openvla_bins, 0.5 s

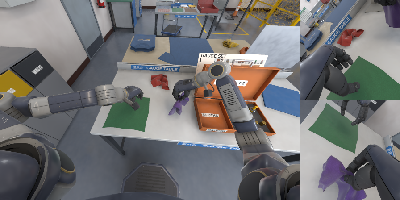R 160 -5 586, 0 61 79, -95 -24 19, 1, tips 13 36 124, 17 52 125, 5 51 126, -13 47 122, -27 49 109. L -72 8 594, 7 50 86, -50 76 -41, 45, tips 15 -17 125, 21 -77 126, 4 -77 126, -13 -77 121, -28 -79 109. Base. Head 5 52. Camera 606, 0 -61 -79

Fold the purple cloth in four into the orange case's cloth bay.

150 118 118 128 162 172 0 128 128 128 128 128 128 128 128 128 128 128 128 128 128 128 128 128 128 128 128 128 121 128 128 128 128 128 128 128 128 128 128 128 128 128 128 128 128 128 128 128 128
